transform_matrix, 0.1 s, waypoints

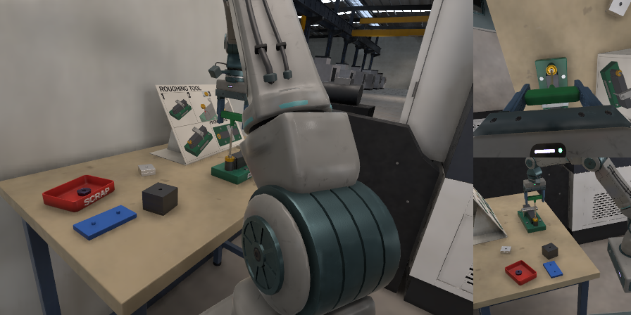R 552 -294 185, 2 0 -100, 97 25 2, 83. Base. Camera -47 198 338, 71 -62 -32, -63 -77 8
matrix: -0.247 0.969 0.020 0.552 0.969 0.247 0.000 -0.294 -0.005 0.019 -1.000 0.185; gripper: 0.083
base: 0.000 0.000 0.000

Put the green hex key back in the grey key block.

matrix: -0.248 0.968 0.020 0.551 0.969 0.248 -0.002 -0.290 -0.006 0.019 -1.000 0.200; gripper: 0.073
